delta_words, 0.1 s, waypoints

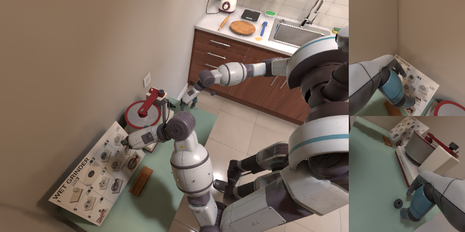R 134 966 768, 0 100 1, -92 1 -40, 28, tips 21 24 153, 22 91 155, 9 55 92. L -136 665 367, -36 82 45, 80 2 60, 45, tips 21 -13 153, 21 -103 155, 9 -54 93. Base. Camera 1030, 4 81 59, 100 -4 0

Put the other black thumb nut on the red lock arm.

R right 1 down 6 near 2 cw 1 close 1t500500501i500500500m500499499 L away 1 tipaway 0 open 1t499499500i501500500m500500500 B500500500
